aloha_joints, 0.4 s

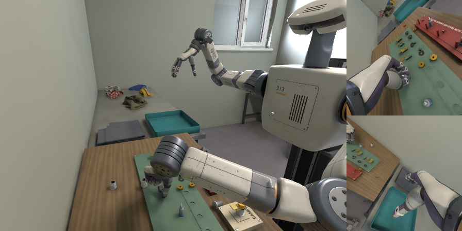R joints -49 82 99 119 96 -102 21, 349 -454 332, 0 0 -100, 100 0 0, 96, tips 15 -12 123, 21 106 124, 4 106 125, -13 107 122, -28 104 102. L joints 64 15 -55 66 84 -79 -51, 614 10 39, 0 0 -100, 0 100 0, 5, tips 15 -37 125, 24 -56 125, 6 -59 126, -10 -41 64, -21 -39 58. Torso joints 659. Base. Camera 740 439 457, -32 -88 -35, -94 34 0
[1.122, 0.270, -0.961, 1.153, 1.469, -1.374, -0.890, 0.06, 0.015, -0.037, 0.125, 0.024, -0.056, 0.125, 0.006, -0.059, 0.126, -0.010, -0.041, 0.064, -0.021, -0.039, 0.058, -0.856, 1.428, 1.732, 2.075, 1.675, -1.775, 0.371, 1.00, 0.015, -0.012, 0.123, 0.021, 0.106, 0.124, 0.004, 0.106, 0.125, -0.013, 0.107, 0.122, -0.028, 0.104, 0.102, 0.659, 0.000, 0.000, 0.000]

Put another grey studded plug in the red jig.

[1.167, 0.297, -0.969, 1.273, 1.507, -1.421, -0.798, 0.00, 0.015, -0.041, 0.123, 0.024, -0.055, 0.125, 0.006, -0.057, 0.125, -0.010, -0.041, 0.063, -0.021, -0.039, 0.057, -0.855, 1.430, 1.734, 2.073, 1.677, -1.778, 0.372, 1.00, 0.015, -0.012, 0.123, 0.021, 0.106, 0.124, 0.004, 0.106, 0.125, -0.013, 0.107, 0.122, -0.028, 0.104, 0.102, 0.659, 0.000, 0.000, 0.000]
